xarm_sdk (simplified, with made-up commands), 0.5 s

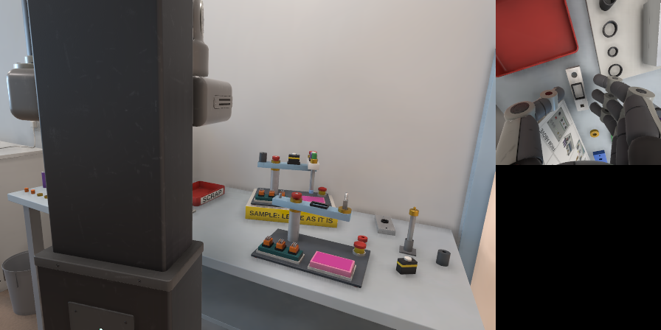R 535 296 81, -3 0 -100, -84 55 2, 50, tips 0 -38 176, 30 35 178, 0 35 178, -30 35 178. Base. Camera -499 -290 385, 95 22 -21, 23 -97 4
arm.set_servo_cartesian([535.0, 296.2, 81.4, 178.7, -0.7, -123.1])
arm.set_gripper_position(278)
arm.move_thumb(0.0, -37.7, 175.8)
arm.move_index(30.3, 34.8, 177.8)
arm.move_middle(0.0, 35.4, 178.2)
arm.move_ring(-30.3, 35.0, 177.9)
base.move(0.0, 0.0, 0.0)

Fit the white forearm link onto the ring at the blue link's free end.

arm.set_servo_cartesian([542.7, 319.0, 66.0, 179.2, 0.1, -107.3])
arm.set_gripper_position(279)
arm.move_thumb(0.0, -37.5, 176.1)
arm.move_index(30.3, 35.2, 177.9)
arm.move_middle(0.0, 35.4, 177.8)
arm.move_ring(-30.3, 35.4, 178.0)
base.move(0.2, 0.0, 0.0)
